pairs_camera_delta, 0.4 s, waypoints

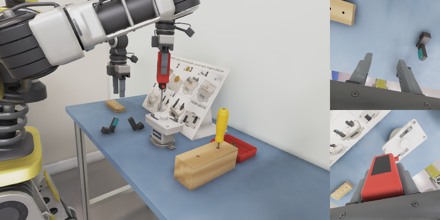R -7 -143 815, -6 93 35, 11 36 -93, 42. L -192 -72 952, -6 94 35, 59 31 -74, 46. Base. Camera 1256, 6 -94 -35

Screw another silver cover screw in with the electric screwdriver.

R: position x=-1 y=+7 z=+4 rotation rx=-0.1 ry=-0.2 rz=+0.0 grip=-10 | L: position x=+0 y=+1 z=+1 rotation rx=-0.2 ry=+0.1 rz=-0.1 | base forward=-1 left=+0 turn_left=+0.0
